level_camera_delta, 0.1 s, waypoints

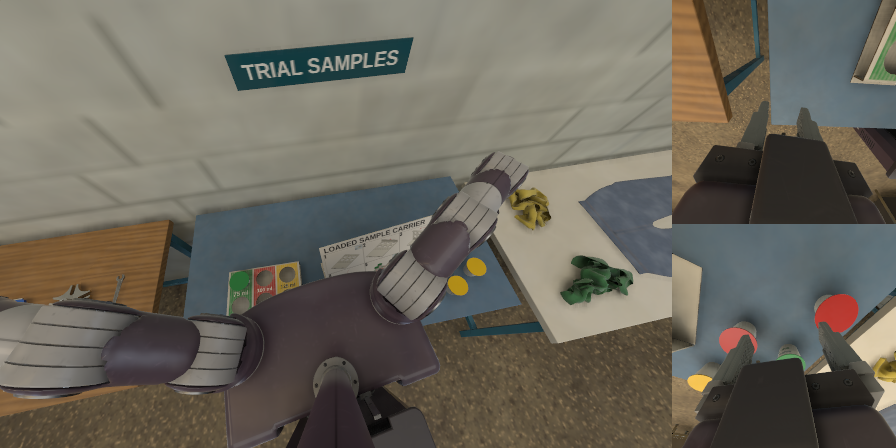R 496 803 478, 0 100 1, 58 -1 81, 94. L -538 796 21, 0 100 0, 100 0 4, 42. Base. Camera 922, 0 88 48, 100 0 0

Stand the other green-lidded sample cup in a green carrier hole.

R525500480499501500500 L499500500500500500500 B500500500
